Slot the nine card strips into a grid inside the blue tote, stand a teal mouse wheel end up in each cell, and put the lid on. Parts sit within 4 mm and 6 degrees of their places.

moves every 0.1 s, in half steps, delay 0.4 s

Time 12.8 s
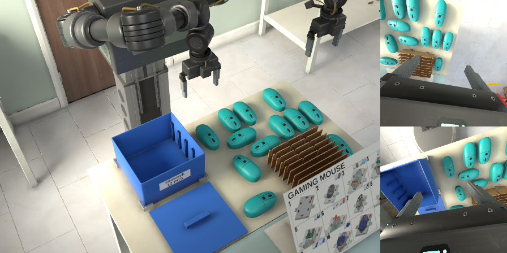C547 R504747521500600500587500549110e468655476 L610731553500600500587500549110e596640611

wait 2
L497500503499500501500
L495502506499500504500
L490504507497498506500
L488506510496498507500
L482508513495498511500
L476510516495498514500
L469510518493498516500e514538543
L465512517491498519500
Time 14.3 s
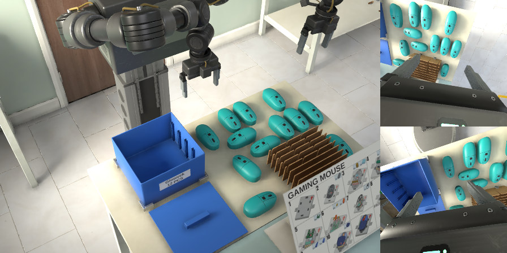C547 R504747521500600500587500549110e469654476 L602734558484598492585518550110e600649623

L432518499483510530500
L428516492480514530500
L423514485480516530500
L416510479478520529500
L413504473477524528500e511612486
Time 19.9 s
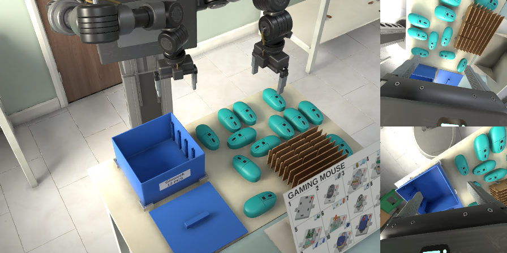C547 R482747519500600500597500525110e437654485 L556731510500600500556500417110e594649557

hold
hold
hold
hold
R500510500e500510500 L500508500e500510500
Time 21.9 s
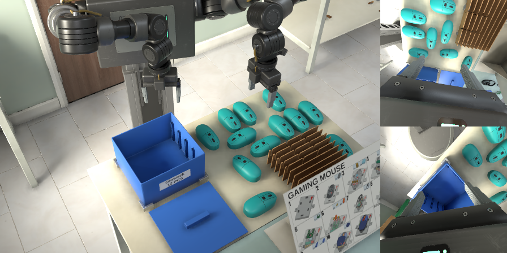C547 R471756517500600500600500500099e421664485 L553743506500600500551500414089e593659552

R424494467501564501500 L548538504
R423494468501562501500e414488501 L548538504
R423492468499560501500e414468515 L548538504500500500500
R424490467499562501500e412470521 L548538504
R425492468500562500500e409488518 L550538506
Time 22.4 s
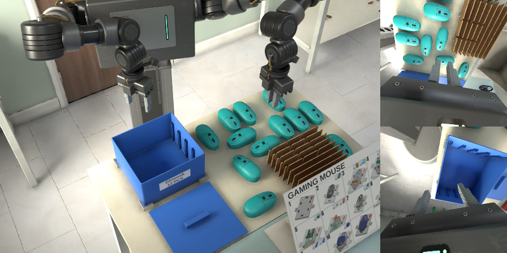C547 R452754509501600500585499448068e399664479 L564751507500600500551500414017e598667556

R425494468500562500500 L548536504
R421494467500562500500 L547538503
R423494466500562500500 L547538503
R424492467501562501500e415504530 L545540504
R425492468500562503500e422486539 L543540504
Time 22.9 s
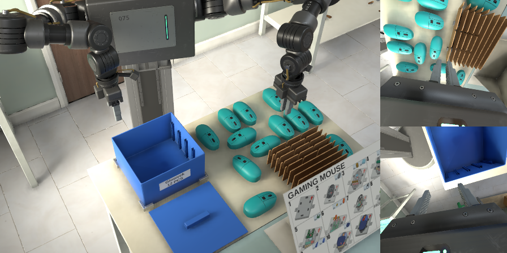C547 R433752500500600500545500410068e376660482 L576761508500600500551500414013e603675561

R425492468499562501500e426488543 L537540504e510532510
R424492470499562501500e426502541 L530536503499498499500e510532507
R423492468500562500500e429514538 L521536504e507532504
R424492467500562500500e436506542 L514534500e507530501
R425494468500558500500e445498544 L508530500
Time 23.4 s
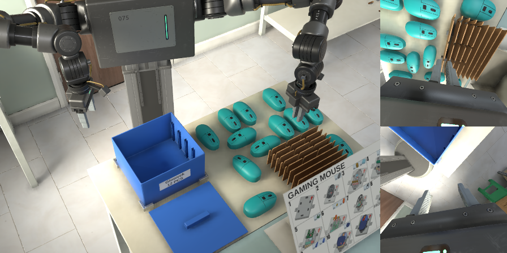C547 R411750491500600501486501401068e353660488 L589772509500600500551500414013e606681564

R437494474499552501500e457498537 L504524501
R463496484499532501500 L501514501
R486498495
hold
hold
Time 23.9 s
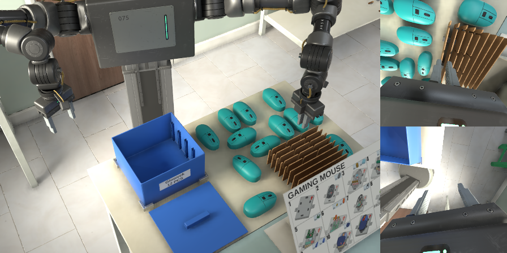C547 R394748483501600500440501420068e335661499 L594780510500600500552500415013e608689565

hold
R500500500 L497516500e500514494
L496536502501500501500e503528494
L496550502e501532490
L497550500e500532489
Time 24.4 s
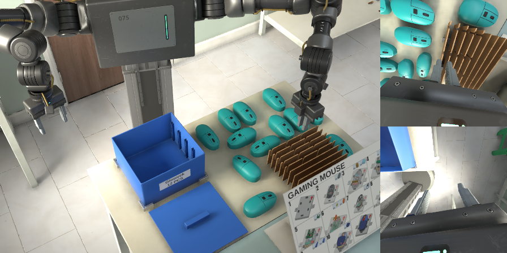C547 R387748481500600500426500433068e332662502 L595783510500600500552500415013e608690564

L497546500e501530493
L499538501e500526494
L499526501e500520497
L500512500500500500497e500508497
hold
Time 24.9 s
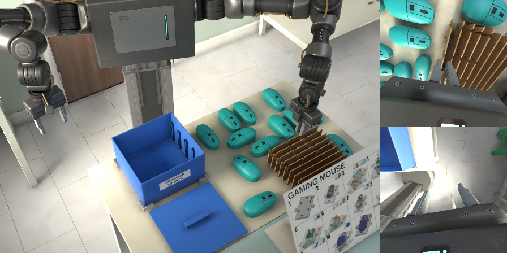C547 R387748481500600500426500432068e332662502 L594791510500600501552501415013e608695562

hold
hold
L499498501500500500497
hold
L500494500500500500497
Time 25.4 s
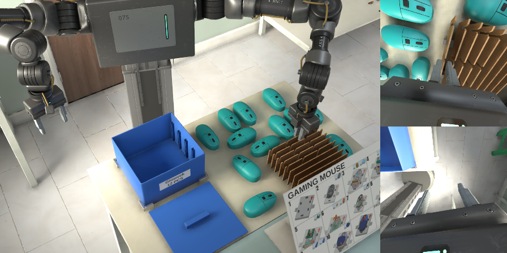C547 R387748481500600500426500432068e332661502 L594797510500600501552501415013e608699561

L500468500
L499432499
L496396499500500500508
L487376496500500500500e498448514
L467370488e487426496
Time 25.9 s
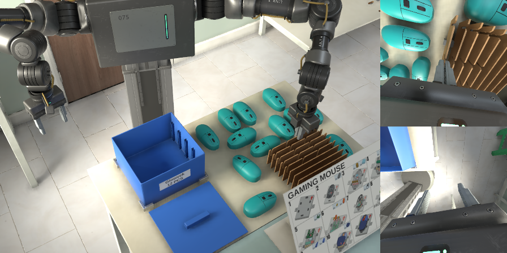C547 R387748481500600500426500432068e332661502 L594796510500600501552501415002e608699562

L441380481e475410477
L411406472e466416454
L388436464e454420435
L371468459501502501500e446438417
L367488458501506501500e441456408
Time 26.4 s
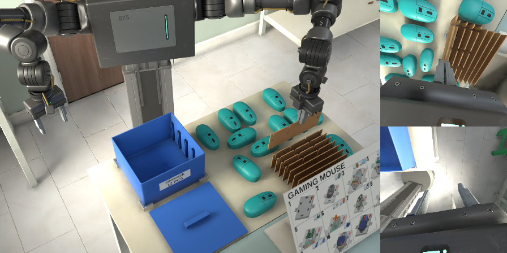C547 R387748481500600500426500432068e332662502 L592775509500600499552500415002e608688565

L364502458501508501500e436476402
L364504458501510501500e428478402
L364504458499510501500e418480404
L364504458499510501500
L364502458499510501500
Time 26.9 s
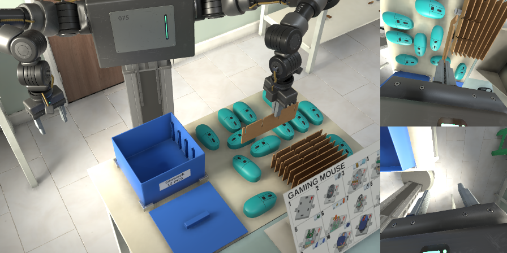C547 R387748481500600500426500432068e332662502 L564757500500600500551500414002e596671548

L364504458501510501500
L364504458500508503500e390496424
L366504456499508501500
L367502458499510501500
L370502460500510500500
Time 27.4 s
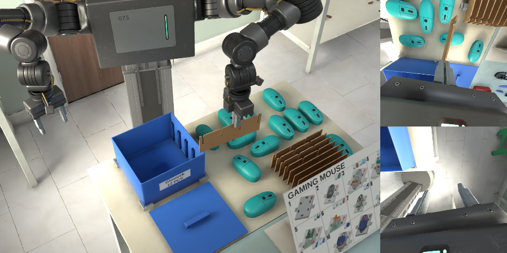C547 R387748481500600500426500432068e332662502 L530758489500600500543500410002e575666524

L379502463499508501500
L400502469499508501500e403504472
L441500481
hold
hold
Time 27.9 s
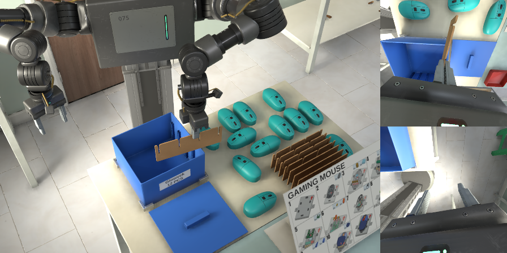C547 R387748481500600500426500432068e332662502 L499759479500600501536501407002e546667506

L504500501
hold
L500502497
L498506493
L500516492
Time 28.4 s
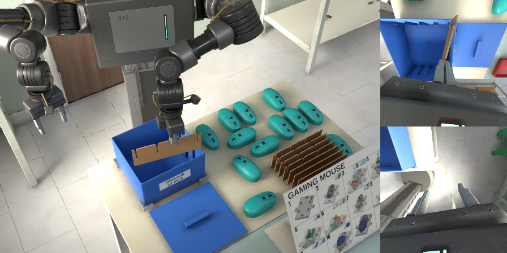C547 R387748481500600500426500432068e332662502 L482759473500600500532500405002e533667503

L500528494
L504536496499494499500
L508534488499482499500
L512528484500472500500
L512524481500470500500
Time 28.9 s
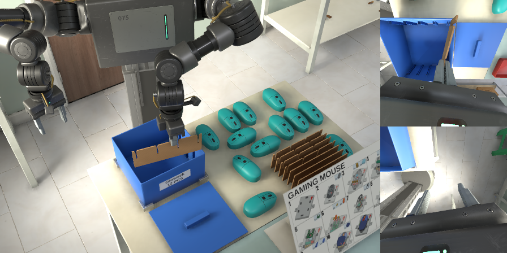C547 R387748481500600500426500432068e332662502 L482760473499600500532501405002e532669502

L509526487500476500500
L504528493
L501532499500496500500
L499538501
L499544501499500499500
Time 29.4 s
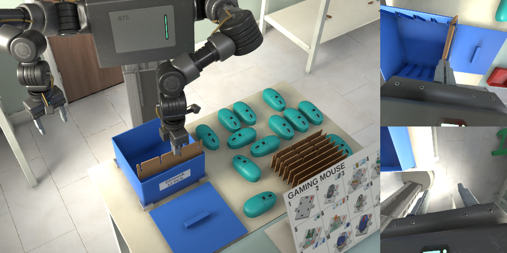C547 R387748481500600500426500432068e332662502 L484768469500600500547500412002e533675500

L500544500496500499500e493524493
L501542499489500495500e489518495
L501540499481500491508e483516495
L503548500483500489500
L503550497
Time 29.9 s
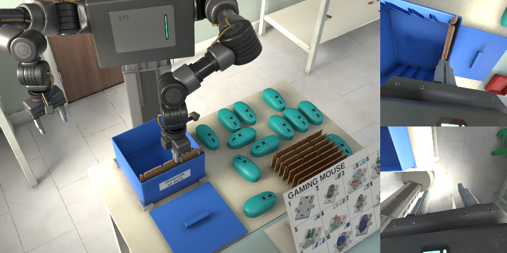C547 R387748481500600500426500432068e332662502 L485777469500600500552500415002e532682498

L501552499494500497508
L503546497
L501538499
L501528499
L501520499
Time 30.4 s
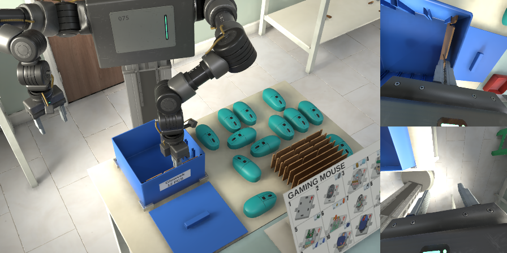C547 R387748481500600500426500432068e332662502 L485787469506599490552489415003e529688496

hold
hold
hold
L501504501500500500510
L501504501500500500506
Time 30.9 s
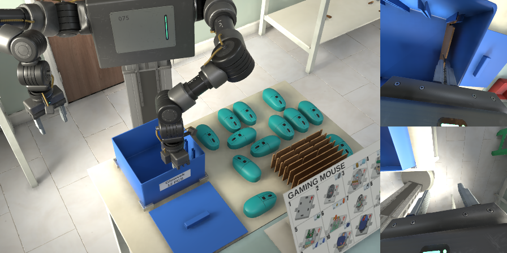C547 R387748481500600500426500432068e332662502 L485797469506599489552487415003e527695495

hold
L503500497
L500478500
L500452503501500499505e503456506
L499426504
L497410509500500500500
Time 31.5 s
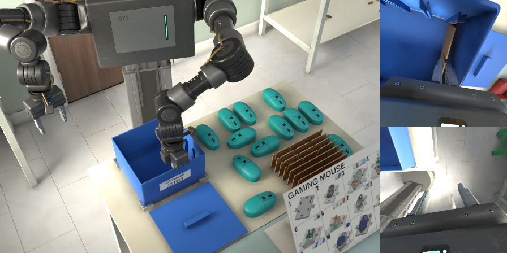C547 R387748481500600500426500432068e332662502 L484797469507599489552487415008e527695495

L503390511501500501500
L518386519e535414527
L560418529504500501500e568430533
L603458539506500503500
L633492542
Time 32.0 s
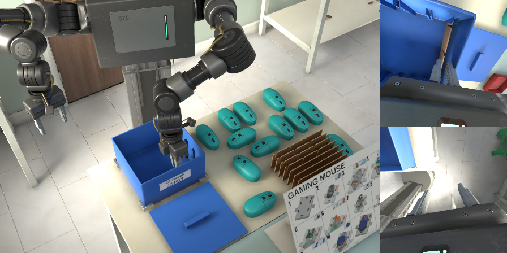C547 R387748481500600500426500432068e332662502 L484785470507599489552487415013e528685497

L640504541504500504500
L640512541506500503500e626504558
L637510541
L634510541504500501500
L634510541504500501500
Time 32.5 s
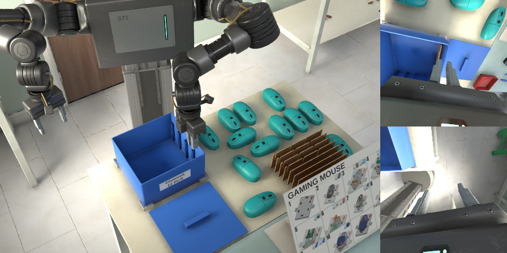C547 R387748481500600500426500432068e332662502 L501768477505599491552490415013e548672505

L637510541504500501500e599514587
L638510539504500501500e589514592
L637510538504498501500e579518594
L636510540504498501500e571522594
L636510540504500501500e561524590
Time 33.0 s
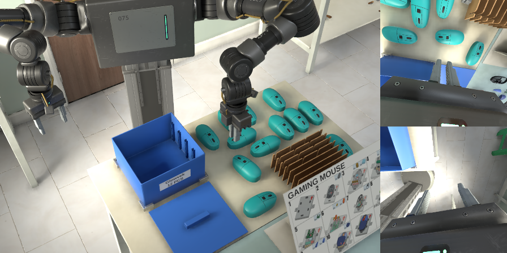C547 R387748481500600500426500432068e332662502 L536771488503600495552494415013e579675523

L633510540e551522586
L630518537503500500500
L621526534503500500500e533540561
L591540525e522542537
L554546515e512534517
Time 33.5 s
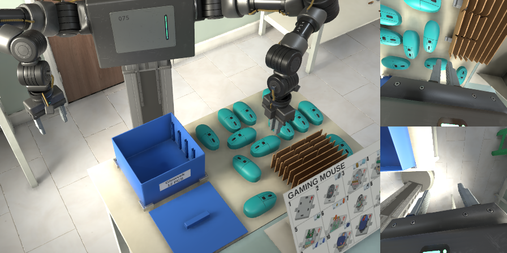C547 R387748481500600500426500432068e332662502 L571773498501600498552498415013e599680547

L523534505e506520505
hold
hold
hold
hold
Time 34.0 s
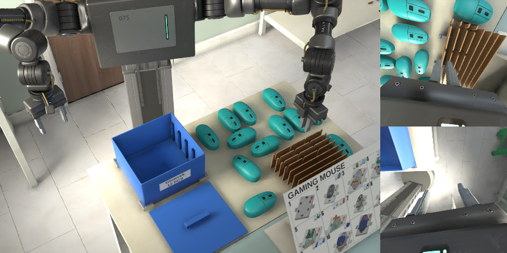C547 R388748481500600500426500432068e332662502 L596780506499600500552501414013e606688561

L500518500
L499536501e501530493
L499548501501498501500
L499548501
L500544500e503532497
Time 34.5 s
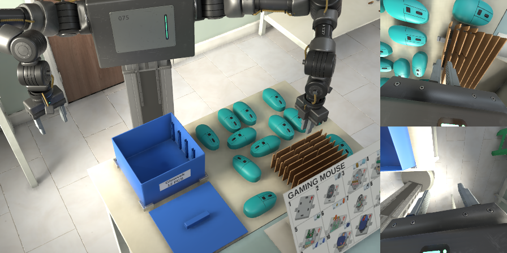C547 R387748481500600500426500432068e332662502 L597783506500600500552500415013e607690561

L500538500
L500524500
L499510499499500499497
L500502500499500499496
hold
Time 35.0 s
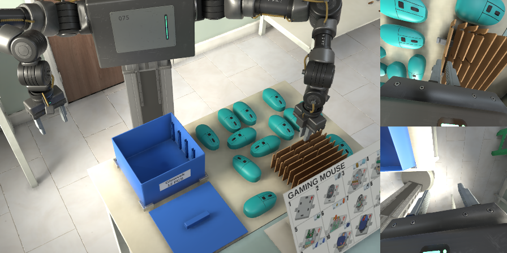C547 R388748481500600500426500432068e332662502 L597793506499600501553501415013e607697559

L500500500500500500497
hold
hold
L499496501
L499470501
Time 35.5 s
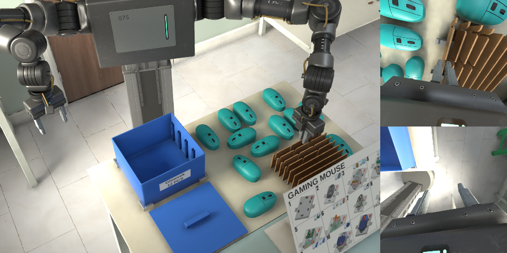C547 R387748481500600500426500432068e332662502 L597797506500600500553500415008e607699559

L500438500
L497404497
L490384499
L473374494e492432506
L453384489e480414489
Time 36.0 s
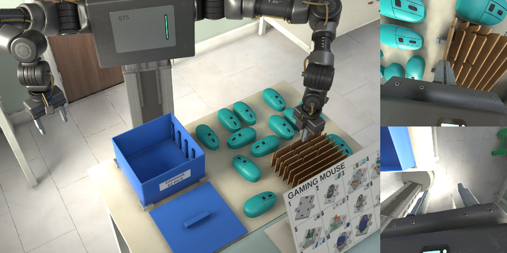C547 R388748480500600500426500432068e332662502 L597793506500600500553500415003e607698559

L424404481e471416470
L399428476e465422459
L382458474501502501500e457440441
L375480473501504501500e452458428
L372496470501506501500e449472420
